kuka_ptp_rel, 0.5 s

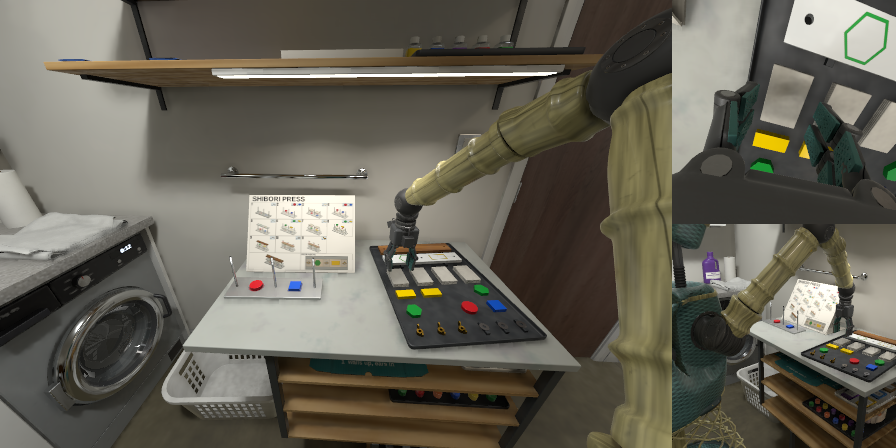R joints 147 23 6 100 -29 -50 18, 748 -356 75, 0 1 -100, -10 -99 -1, 66. Torso joints 458. Base. Camera 140 -17 539, 89 -16 -42, -18 -98 0

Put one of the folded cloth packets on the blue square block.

PTP_REL {A1 -2.03, A2 -0.07, A3 -0.44, A4 0.54, A5 -0.48, A6 2.78, A7 -0.13}
GRIP(63.0)
